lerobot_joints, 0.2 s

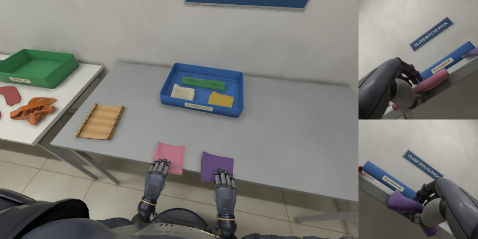R joints 17 38 -103 102 -89 -93 118, 336 -110 11, 87 11 -47, 47 7 88, 25, tips 16 26 124, 21 65 125, 4 66 125, -12 66 122, -28 69 110. L joints -13 35 -64 102 -110 -68 123, 337 106 12, 88 -12 -47, -46 6 -88, 27, tips 15 -26 124, 21 -67 126, 4 -68 126, -13 -66 122, -28 -68 109. Torso joints 787. Base. Head 10 52. Camera 124 13 641, 60 11 -79, 17 -98 0
{"right_j1.pos": 16.8, "right_j2.pos": 38.4, "right_j3.pos": -103.5, "right_j4.pos": 101.8, "right_j5.pos": -89.2, "right_j6.pos": -92.9, "right_j7.pos": 118.1, "right_grip.pos": 26, "right_thumb_x.pos": 15.6, "right_thumb_y.pos": 26.1, "right_thumb_z.pos": 124.5, "right_index_x.pos": 21.1, "right_index_y.pos": 65.5, "right_index_z.pos": 125.3, "right_middle_x.pos": 4.2, "right_middle_y.pos": 66.4, "right_middle_z.pos": 125.1, "right_ring_x.pos": -12.4, "right_ring_y.pos": 65.6, "right_ring_z.pos": 122.1, "right_little_x.pos": -27.6, "right_little_y.pos": 69.0, "right_little_z.pos": 109.6, "left_j1.pos": -12.7, "left_j2.pos": 35.5, "left_j3.pos": -64.2, "left_j4.pos": 101.6, "left_j5.pos": -109.8, "left_j6.pos": -67.8, "left_j7.pos": 122.8, "left_grip.pos": 28, "left_thumb_x.pos": 15.5, "left_thumb_y.pos": -25.7, "left_thumb_z.pos": 124.5, "left_index_x.pos": 20.8, "left_index_y.pos": -66.9, "left_index_z.pos": 125.7, "left_middle_x.pos": 4.0, "left_middle_y.pos": -67.8, "left_middle_z.pos": 125.5, "left_ring_x.pos": -12.9, "left_ring_y.pos": -65.7, "left_ring_z.pos": 121.7, "left_little_x.pos": -27.7, "left_little_y.pos": -67.6, "left_little_z.pos": 109.4, "t1.pos": 786.6, "forward.pos": 0.0, "left.pos": 0.0, "turn_left.pos": 0.0, "pan.pos": 10.0, "tilt.pos": 52.1}

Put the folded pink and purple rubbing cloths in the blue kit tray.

{"right_j1.pos": 16.6, "right_j2.pos": 38.4, "right_j3.pos": -103.5, "right_j4.pos": 101.6, "right_j5.pos": -89.4, "right_j6.pos": -93.1, "right_j7.pos": 118.2, "right_grip.pos": 18, "right_thumb_x.pos": 14.6, "right_thumb_y.pos": 31.1, "right_thumb_z.pos": 124.5, "right_index_x.pos": 21.1, "right_index_y.pos": 62.9, "right_index_z.pos": 125.3, "right_middle_x.pos": 4.2, "right_middle_y.pos": 62.9, "right_middle_z.pos": 125.1, "right_ring_x.pos": -12.4, "right_ring_y.pos": 63.1, "right_ring_z.pos": 121.1, "right_little_x.pos": -27.6, "right_little_y.pos": 65.3, "right_little_z.pos": 109.6, "left_j1.pos": -12.9, "left_j2.pos": 35.5, "left_j3.pos": -64.3, "left_j4.pos": 101.4, "left_j5.pos": -110.1, "left_j6.pos": -68.1, "left_j7.pos": 123.1, "left_grip.pos": 19, "left_thumb_x.pos": 15.5, "left_thumb_y.pos": -30.8, "left_thumb_z.pos": 124.5, "left_index_x.pos": 20.8, "left_index_y.pos": -62.6, "left_index_z.pos": 125.6, "left_middle_x.pos": 4.0, "left_middle_y.pos": -62.8, "left_middle_z.pos": 125.5, "left_ring_x.pos": -12.9, "left_ring_y.pos": -63.2, "left_ring_z.pos": 121.7, "left_little_x.pos": -27.7, "left_little_y.pos": -65.1, "left_little_z.pos": 109.4, "t1.pos": 786.6, "forward.pos": 0.2, "left.pos": 0.0, "turn_left.pos": 0.0, "pan.pos": 10.1, "tilt.pos": 52.1}
